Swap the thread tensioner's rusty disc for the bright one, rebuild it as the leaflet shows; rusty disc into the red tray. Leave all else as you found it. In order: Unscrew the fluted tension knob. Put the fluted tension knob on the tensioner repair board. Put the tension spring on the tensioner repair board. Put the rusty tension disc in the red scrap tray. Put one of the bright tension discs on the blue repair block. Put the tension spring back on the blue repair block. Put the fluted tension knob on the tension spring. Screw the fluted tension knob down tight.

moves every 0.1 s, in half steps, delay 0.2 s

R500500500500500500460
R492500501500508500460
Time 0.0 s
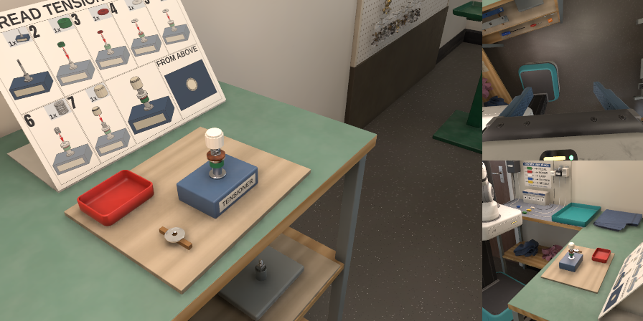C535 R601547374500600501577500563110e592450290

R478502504500520500460
R451508507500528500460
R423512510500532500460
R402514515500532500460
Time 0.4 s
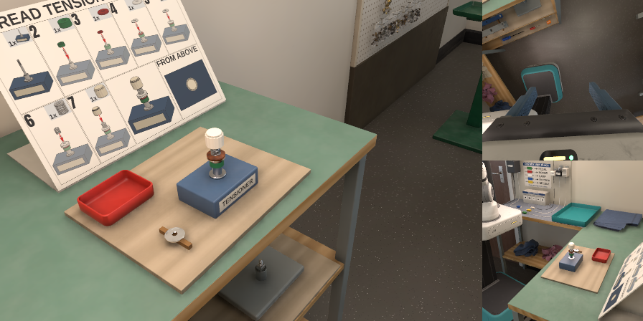C535 R598548375500600501583500555090e591450291

R394514516500530500468
R392514518500530500500
R392514518500530502500
R392516518500530502500
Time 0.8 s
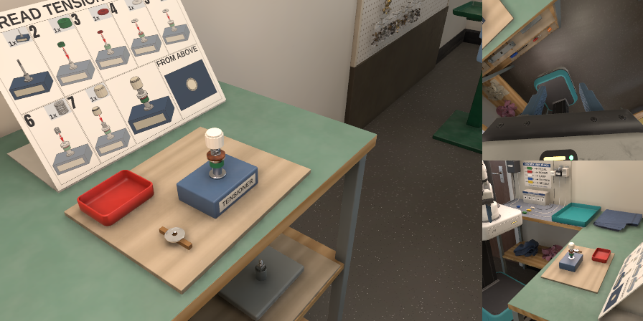C535 R577551377501600500594499534054e586451294

R392516518500532502500
R392514518502532500500
R392514516502530500500
R392516516500530502500
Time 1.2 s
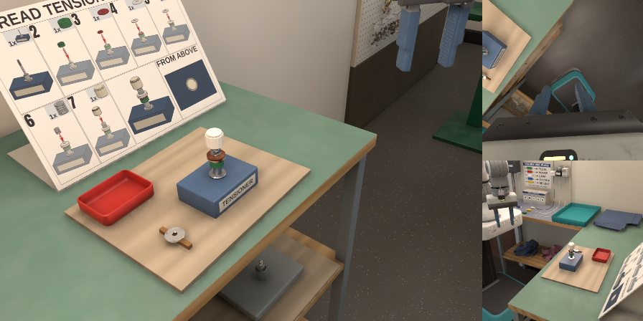C535 R553554381501600500599499511045e579453301

R392516518500530502500
R392516520500530502500
R392514518500532502500
R392516516502532500500
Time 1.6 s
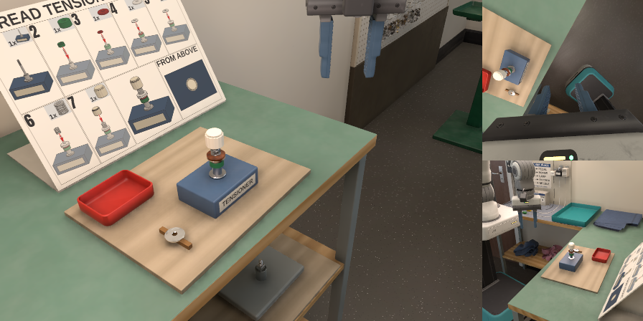C535 R530558384501600500599499489045e568458308

R392520516502530500500
R396526516500530502500
R404534517500530502500
R418538514500530502500
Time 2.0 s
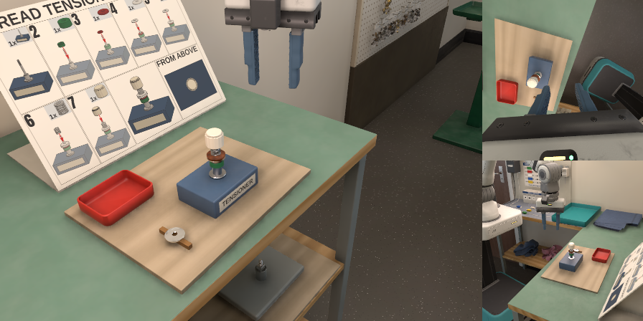C535 R506562387501600500594499466045e556466315

R435536510502532500500
R455528506502532500500
R472518503500530502500
R486510503500522502500
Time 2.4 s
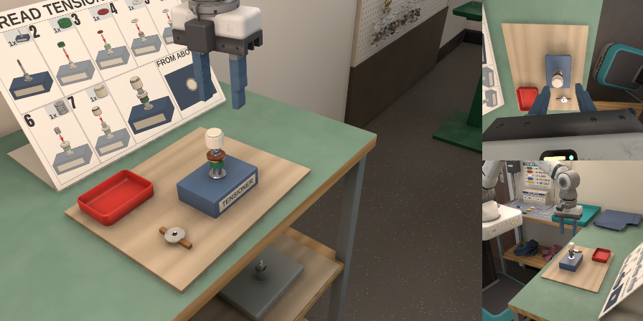C535 R490569389501600500583499445045e545476321

hold
hold
hold
hold
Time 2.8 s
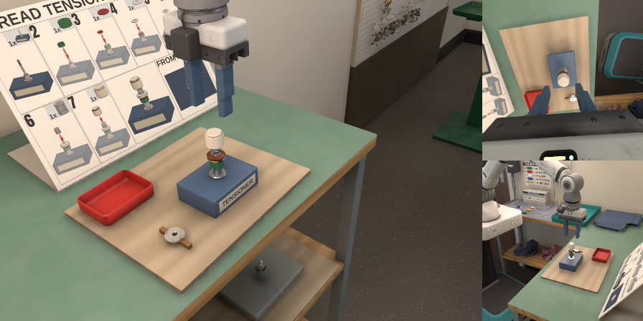C535 R487571390500600500576500435045e542479323

R500512498500514500494
R500526496500526500500
R500538496500530500500
R500540498500532500500
R500538498500532500500
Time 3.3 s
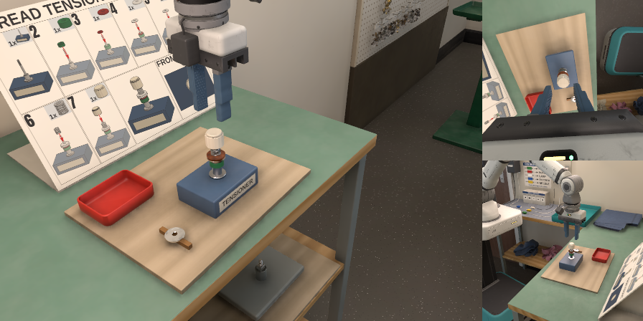C535 R487574389500600500569500428039e542480323

R498534500502532500500
R500528500500532500500
R500520500500528500500
R502510500500518500500
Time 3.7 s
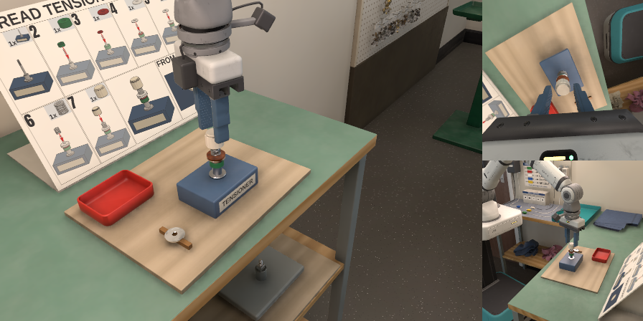C535 R487582389500600500550500413039e540482325

hold
hold
R500498500500500500493
hold
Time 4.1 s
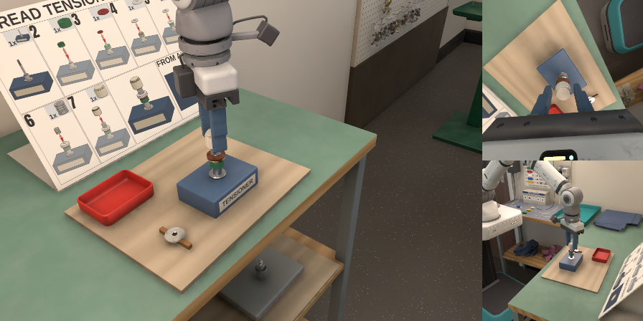C535 R487585389500600500537500407039e539484326

hold
R500500498500500500493
R500500498500500500493
R500500500500500500493
hold
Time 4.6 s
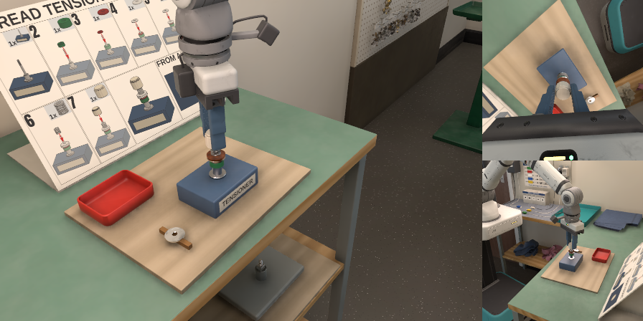C535 R487585389500600500537500407028e539483326

R500500500500500500493
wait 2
R500500500500456500500
R500500500500410500500
R500498500500394500500
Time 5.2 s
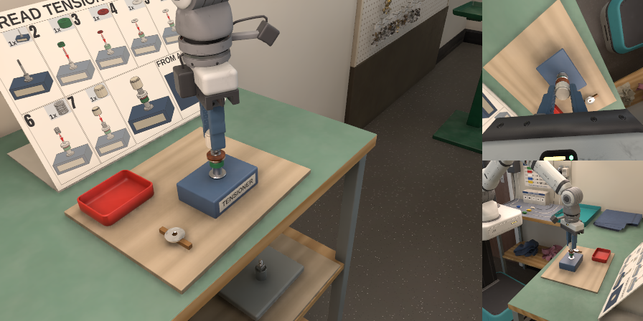C535 R487585389500600500548500412025e539483326

R500498500500394500500
R500498502500392502500
R500498502500392502500
R500498502500394500500
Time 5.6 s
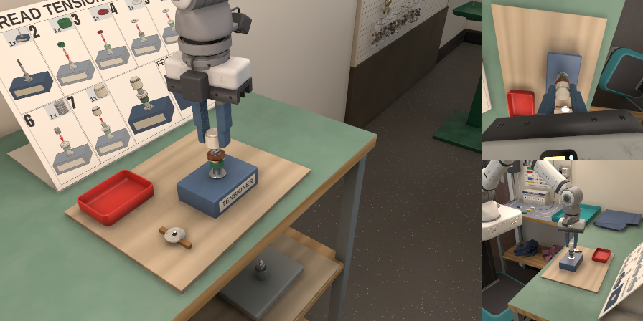C535 R487585389500600500593500464024e539483325

R500498502500394500500
R498498502500392500500
R498498502500392500500
R498498502500392500500
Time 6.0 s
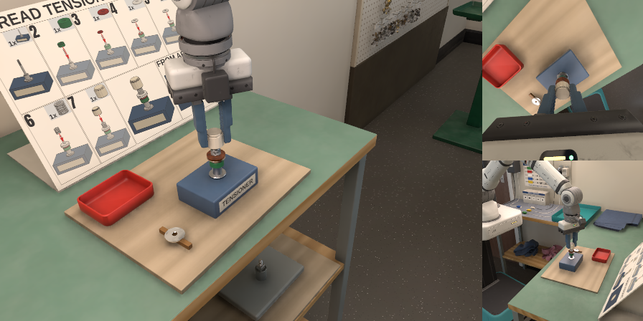C535 R487585389500600500591500542024e539483325

R498498502498394500500
R498498500498394500500
R498498500500392502500
R498498500500392502500
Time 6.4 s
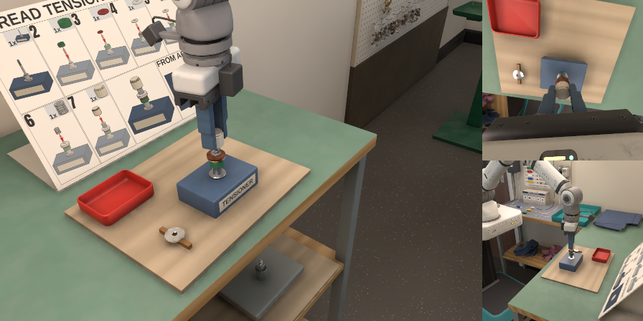C535 R487585389500600500534500594024e539483325

R498498500500394502500
R498498500498394502500
R498496500498392502500
R498496500498392500500
